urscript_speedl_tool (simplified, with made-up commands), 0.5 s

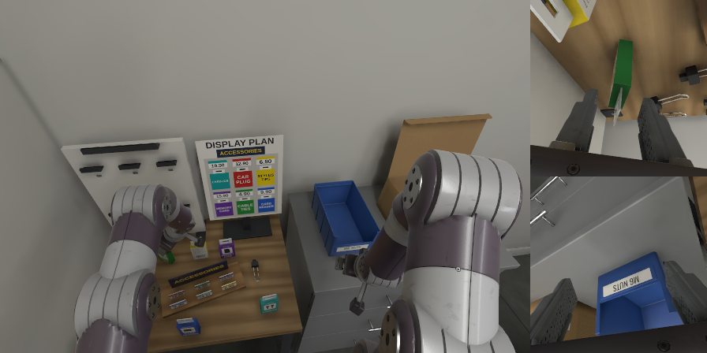R 254 676 352, 13 88 45, -96 0 27, 94. L -345 798 504, -47 86 17, -36 -1 -93, 44. Base. Camera 1651, 0 68 73, 100 0 0

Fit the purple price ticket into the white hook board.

right: speedl(in_tool([0.000, -0.001, 0.001, 0.00, 0.00, 0.00]), a=5)
right: rq_move(0)
left: speedl(in_tool([0.130, -0.078, -0.112, -0.36, 0.00, -0.63]), a=5)
left: rq_move(135)
set_base([0.000, 0.000, 0.000])
